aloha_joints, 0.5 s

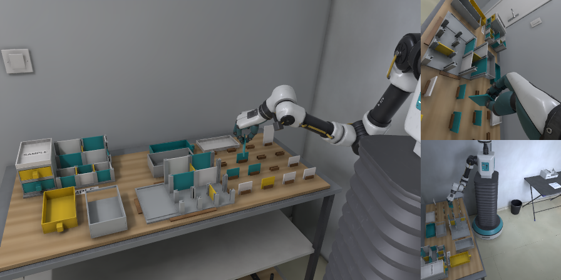R joints -2 23 119 -1 -78 4, 421 -386 182, 1 -37 -93, 100 -4 3, 0, tips 14 39 124, 23 53 125, 6 54 124, -10 43 56, -22 42 50. Torso joints 438. Base. Camera 535 656 692, 1 -90 -44, -100 -3 3
[-0.041, 0.400, 2.068, -0.024, -1.370, 0.071, 0.00, 0.014, 0.039, 0.124, 0.023, 0.053, 0.125, 0.006, 0.054, 0.124, -0.010, 0.043, 0.056, -0.022, 0.042, 0.050, 0.438, 0.000, 0.000, 0.000]

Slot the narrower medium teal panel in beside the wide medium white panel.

[0.138, 0.239, 2.005, 0.131, -1.363, -0.375, 0.00, 0.016, 0.052, 0.120, 0.022, 0.045, 0.122, 0.006, 0.049, 0.122, -0.010, 0.043, 0.056, -0.022, 0.042, 0.050, 0.438, 0.000, 0.000, 0.000]
